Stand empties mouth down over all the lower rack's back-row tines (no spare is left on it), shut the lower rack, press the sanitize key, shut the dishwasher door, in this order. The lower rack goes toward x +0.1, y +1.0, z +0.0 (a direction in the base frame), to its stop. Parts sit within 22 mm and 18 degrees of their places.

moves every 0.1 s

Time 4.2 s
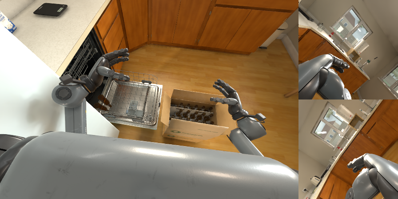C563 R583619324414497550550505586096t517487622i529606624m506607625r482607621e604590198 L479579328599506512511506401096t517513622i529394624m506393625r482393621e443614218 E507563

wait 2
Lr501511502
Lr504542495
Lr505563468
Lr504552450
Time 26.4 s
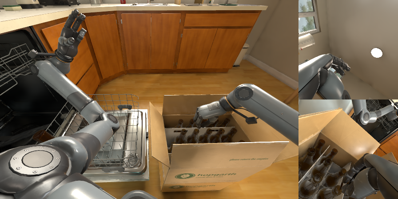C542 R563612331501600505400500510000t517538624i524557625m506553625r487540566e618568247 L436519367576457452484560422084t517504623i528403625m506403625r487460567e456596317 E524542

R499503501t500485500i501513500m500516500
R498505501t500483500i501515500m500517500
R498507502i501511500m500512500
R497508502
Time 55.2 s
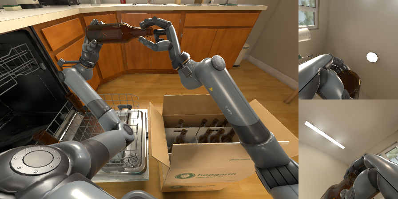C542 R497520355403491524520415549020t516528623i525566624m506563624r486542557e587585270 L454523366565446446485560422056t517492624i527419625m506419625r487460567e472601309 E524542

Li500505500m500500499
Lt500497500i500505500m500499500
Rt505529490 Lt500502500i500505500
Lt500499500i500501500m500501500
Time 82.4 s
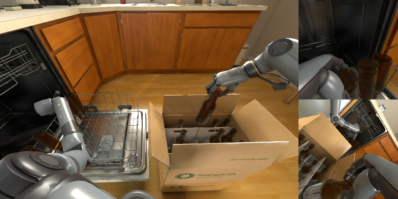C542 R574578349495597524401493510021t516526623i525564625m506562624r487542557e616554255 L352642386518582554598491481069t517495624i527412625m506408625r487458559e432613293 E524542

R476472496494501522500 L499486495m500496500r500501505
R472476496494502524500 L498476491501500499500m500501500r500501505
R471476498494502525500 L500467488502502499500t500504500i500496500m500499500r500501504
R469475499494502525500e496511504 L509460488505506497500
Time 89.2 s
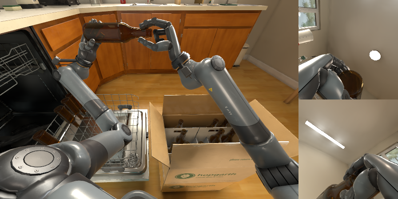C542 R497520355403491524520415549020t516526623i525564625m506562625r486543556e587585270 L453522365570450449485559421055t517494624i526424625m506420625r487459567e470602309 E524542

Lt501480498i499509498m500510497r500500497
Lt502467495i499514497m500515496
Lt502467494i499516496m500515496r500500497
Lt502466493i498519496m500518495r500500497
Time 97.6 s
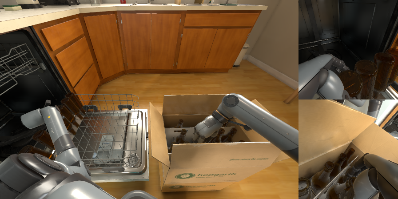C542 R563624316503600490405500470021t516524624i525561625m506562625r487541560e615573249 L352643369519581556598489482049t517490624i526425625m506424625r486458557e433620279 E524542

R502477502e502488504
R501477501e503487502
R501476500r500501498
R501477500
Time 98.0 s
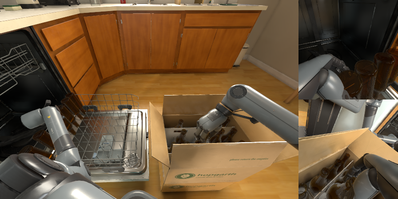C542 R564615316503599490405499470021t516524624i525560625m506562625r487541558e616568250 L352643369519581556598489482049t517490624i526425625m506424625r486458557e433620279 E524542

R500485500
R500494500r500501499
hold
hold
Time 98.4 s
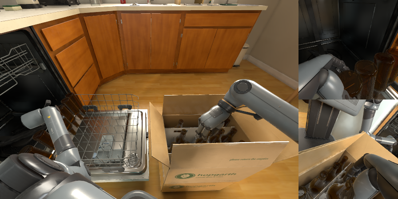C542 R564611317502599490405499470021t516524624i525560625m506562625r486542556e616567250 L352643369519581556598489482049t517490624i526425625m506424625r486458557e433620279 E524542

R500492500 Lt502474496i499514497m500513496
R500482500 Lt501491499i500505499m500505499
R500468500500500499500 Lt500501500i500499500m500499500
R500456499 L500498500t500501500i500498500
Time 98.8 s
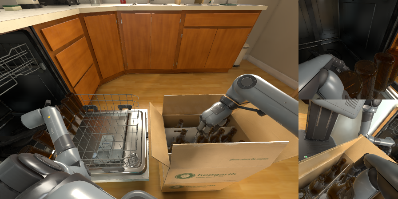C542 R564604317503599490405500470021t516524624i525560625m506562625r486542556e616564251 L352643369519581556598489482052t517492623i526425625m506423625r486458557e433620279 E524542

R499447499e502476504 Lt500501500i500498500m500498500
R497442500500501501500 Lt500501500i500498500m500498500
R494445504498504505500 Lt500504500i501493500m500494500r500501502
R490451510496508510500 L500498499t500507500i501487500m500489500r500501505
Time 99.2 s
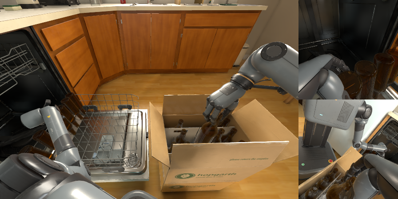C542 R562580317500599490404497472020t516525624i525561625m506562625r486542556e616555254 L352643369519581556598489482057t517495623i526421625m506420625r487458557e433620279 E524542

R484458516495512515500 L499494497t500507500i501486500m500487500r500502506
R479463520494514517500 L498488495t500503500m500491500r500501506
R475465522492515519500t505533488m500482491e491497513 L498477492r500501505
R471466523492516519500e492498511 L500468490501501499500t500501500i500497500m500497500
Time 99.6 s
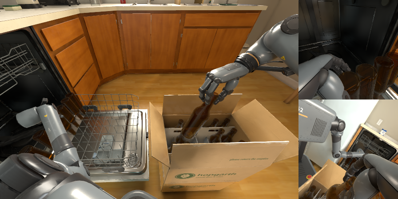C542 R553563325474595483404472493020t516525624i525561625m506562625r486542556e613553259 L351637367519581556598489482076t517500623i528408625m506407625r487460565e432620278 E524542

R468467522491516519500e492502510 L509463494503503497500t500503500i500496500m500496500r500500502
R466468521490515519500e492505509 L521461500506505495500
R465469521490514520500e492505509 L531459505510508493500i500498500
R465471521489514520500e491510509 L537458506512511492500
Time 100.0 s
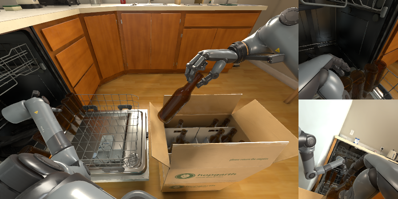C542 R537549334445581479417448519020t517525624i525561625m506562625r486542556e609554264 L359620366528574562595485474083t516503623i528404625m506403625r487460566e433620279 E524542

R465474520488513521500e488520510 L538456506512513492500
R466476519488512522500e488523508 L538454506513514492500
R468479517489511521500e488523507 L536454504513515492500
R469480515489510521500e485528507 L534453502514516492500
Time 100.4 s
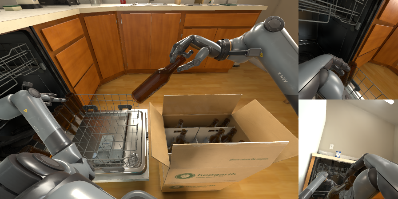C542 R522537342420556478440432542020t517525624i525561625m506562625r486542556e603561268 L376601369548557566587482453083t516503623i528403625m506403625r487460566e436620282 E524542

R471482514488509523500e485529505 L533451501514517493500
R473484514488508523500 L533450500514518493500
R474486513489508523500e481531503 L531449499515520494500
R475487511489508523500e478534502 L530450498516520494500
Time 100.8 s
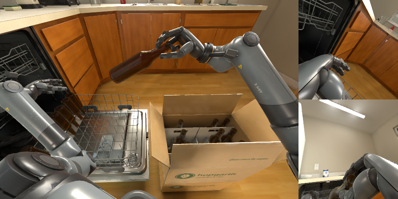C542 R510529348405524481469426560020t517525624i525561625m506562625r486542556e596573271 L390579369569538561570487430083t516503623i528403625m506403625r487460566e435617288 E524542

R477489510489507524500e478531501 L529450497516520494500
R479490509490506524500e478527501 L528450496516520495500e487490512
R480491509490506523500 L526451495516521496500e480491504
R482491507490506522500 L525452495516520496500e482490505
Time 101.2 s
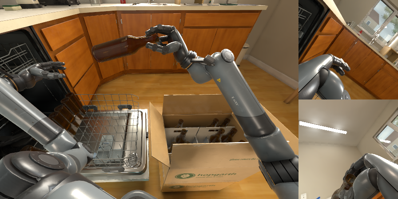C542 R501523353401489489499432573020t518525624i525561625m506562624r486542556e587584271 L403557367587521545546502411083t516503623i528403625m506403625r487460566e430612294 E524542

R486493505492505518500 L525453495517520495500e490486514
R492496503495503512500t502533488 L524454495517520496500e495484519
R496498501 L523455495517519496500e491485515
L523455495517519496500e492484515
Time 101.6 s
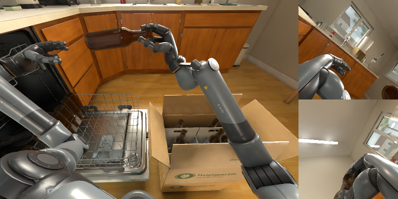C542 R497521355405471495515439578020t517524624i525561625m506562624r486542556e580590271 L414537364597507521519523405083t516503623i528403625m506403625r487460566e426606300 E524542

R500499500500500501500 L524456495517519497500e499481521
L524457496517518497500
L523460496517517497500
L522463496517517496500
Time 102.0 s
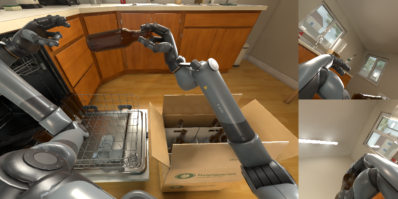C542 R497521355405470495515439578020t517524624i525561625m506562624r486542556e579590271 L424519361600502495495547412083t516503623i528403625m506403625r487460566e427597310 E524542

L516472497513512497500
L510483499508507498500
L505492499
L502497500501501500500
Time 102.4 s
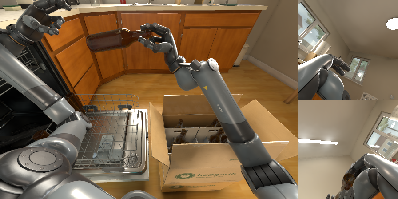C542 R497521355405470495515439578020t517524624i525561625m506562624r486542556e579590271 L429510360598500482485559420083t516503623i528403625m506403625r487460566e429592315 E524542

hold
hold
L503510503499502495500
L507521507499504490500
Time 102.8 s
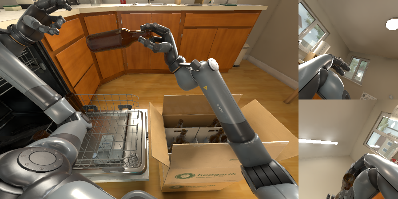C542 R497521355405470495515439578020t517524624i525561625m506562624r486542556e579590271 L430511360598498481486559420083t516503623i528403625m506403625r487460566e430593315 E524542

R500500500500500502500 L510530511498505486500
L512535512498506484500e538524491
L513538512498507483500e540521489
L514536512498507483500e538517488
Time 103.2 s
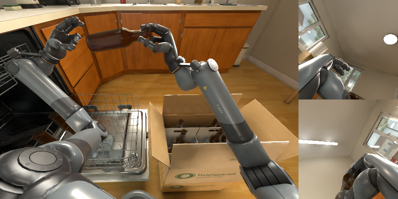C542 R497521355405469495516440578020t517524624i525561625m506562624r486542556e579590271 L435525365593475473492559420083t516503623i528403625m506403625r487460566e446603311 E524542

L518528508499505486500
L523518503499504489500t500496500i500502500m500503500
L527503496500503494500t500494500i499507500m500508500
L528492492i499510500m500510500
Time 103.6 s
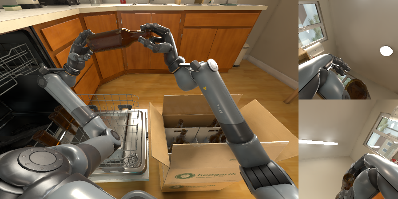C542 R497521355405469495516440578020t517524624i525561625m506562624r486542556e579590271 L444533366586460468497559419077t517500623i528406625m506406625r487460566e459608305 E524542

L524489491500500500500t500495500i500504500m500505500
L517492493t500494500i500504500m500504500
L509496496i500501500
L503498498t501486500i500507500m500507499r500500498
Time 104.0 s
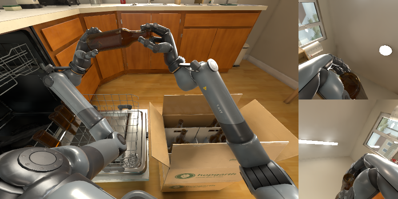C542 R497521355405469495516440578020t517524624i525561625m506562624r486542556e579590271 L452529364586460468497559419064t517494623i527413625m506413625r487460566e464609303 E524542

Rt501532488i499485494 Lt500499500i500499500m500501500r500500501
Lt500492500i500503500m500504500r500500499
Lt501484498i500507499m500507499r500500497
Lt502469494i499517498m500516497r500500497
